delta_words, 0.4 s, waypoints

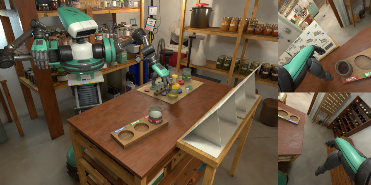R -527 327 1012, -1 100 0, 32 0 -95, 96, tips 15 -12 123, 21 106 124, 4 106 125, -13 107 122, -28 104 102. L 122 442 936, 3 100 0, -71 2 70, 91, tips 15 6 124, 24 -100 126, 6 -99 125, -10 -40 66, -22 -39 59. Base. Camera 686, 0 45 89, 100 0 0

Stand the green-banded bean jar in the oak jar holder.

R up 1 away 1 L right 103 up 52 away 63 tipaway 2 cw 1 tipright 11 close 1t500500500m500500500r500500499l500500500 B500500500
